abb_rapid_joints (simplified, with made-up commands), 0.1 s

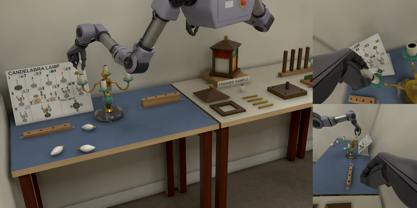R joints 4 47 129 83 -83 -6, 395 -256 376, -21 25 -94, 66 75 5, 0, tips 15 41 124, 21 52 125, 5 49 125, -12 41 60, -27 39 55. L joints 23 14 93 11 -79 5, 593 373 292, 0 1 -100, -100 -9 0, 24, tips 15 -26 124, 22 -65 125, 5 -66 125, -12 -41 58, -27 -38 53. Torso joints 710. Base. Camera -1017 1212 831, 71 -58 -40, -65 -76 -5
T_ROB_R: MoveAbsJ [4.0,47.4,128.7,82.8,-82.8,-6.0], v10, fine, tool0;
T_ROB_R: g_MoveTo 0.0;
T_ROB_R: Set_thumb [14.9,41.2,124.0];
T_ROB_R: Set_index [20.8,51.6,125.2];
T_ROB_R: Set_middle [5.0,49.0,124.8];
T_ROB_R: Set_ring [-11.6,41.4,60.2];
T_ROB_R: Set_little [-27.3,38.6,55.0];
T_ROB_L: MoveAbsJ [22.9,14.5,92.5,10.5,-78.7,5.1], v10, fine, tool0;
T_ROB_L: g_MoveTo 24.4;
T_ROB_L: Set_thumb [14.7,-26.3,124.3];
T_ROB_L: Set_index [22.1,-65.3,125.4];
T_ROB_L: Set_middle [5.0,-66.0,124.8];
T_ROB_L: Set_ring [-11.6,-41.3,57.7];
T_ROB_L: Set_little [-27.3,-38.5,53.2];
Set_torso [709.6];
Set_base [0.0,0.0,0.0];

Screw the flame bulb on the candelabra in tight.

T_ROB_R: MoveAbsJ [4.0,47.4,128.7,82.8,-82.9,-5.9], v10, fine, tool0;
T_ROB_R: Set_thumb [15.8,45.1,122.9];
T_ROB_R: Set_index [20.8,49.3,124.5];
T_ROB_R: Set_middle [5.0,48.7,123.9];
T_ROB_R: Set_ring [-11.5,41.4,60.3];
T_ROB_R: Set_little [-27.3,38.6,55.1];
T_ROB_L: MoveAbsJ [24.8,22.1,89.7,34.9,-79.8,-19.8], v1000, fine, tool0;
T_ROB_L: g_MoveTo 9.5;
T_ROB_L: Set_thumb [16.3,-47.4,118.2];
T_ROB_L: Set_index [21.2,-52.9,121.5];
T_ROB_L: Set_middle [5.0,-56.4,121.6];
T_ROB_L: Set_ring [-11.5,-41.9,56.3];
T_ROB_L: Set_little [-27.2,-38.7,52.1];
Set_base [0.0,0.1,0.0];
